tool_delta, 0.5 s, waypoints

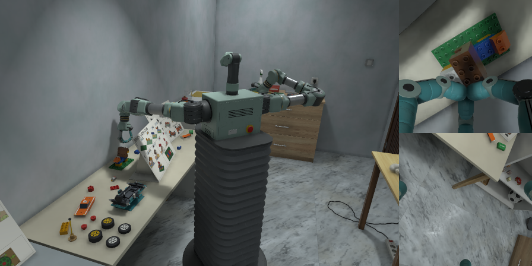R 373 508 1893, -49 81 33, 32 -19 93, 142, tips 0 -82 147, 71 41 147, -71 41 147. L -494 765 1735, -5 98 -19, -30 -20 -93, 1, tips 0 10 131, 7 -3 131, -7 -3 131. Base. Camera 901, 1 37 93, 100 -2 0

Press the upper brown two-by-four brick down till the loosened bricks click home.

R500499500500500500500m500500500 L498501519499499502503t500500502i502498502m498498502 B500500500
